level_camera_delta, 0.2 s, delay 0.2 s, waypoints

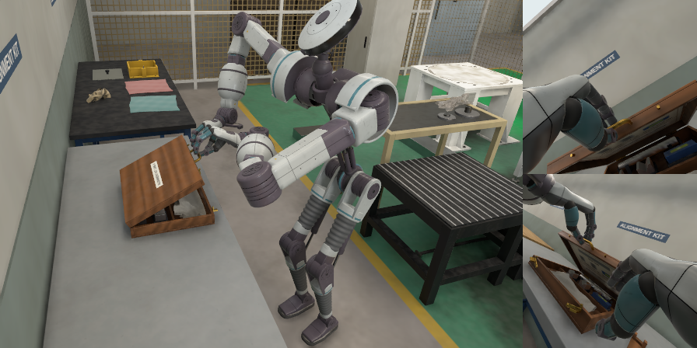R -244 829 1693, -36 71 -60, -36 -70 -61, 71, tips 21 12 153, 30 103 154, 6 103 154. L -220 732 1461, -76 58 -28, 54 81 21, 6, tips 20 -43 153, 30 -69 154, 5 -70 155. Base. Camera 950, 2 49 87, 100 -4 0

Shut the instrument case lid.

R500500498501501500501t500500499i500500500m500500500 L531592511496500510494t503490497i499504498m500503499 B500500500
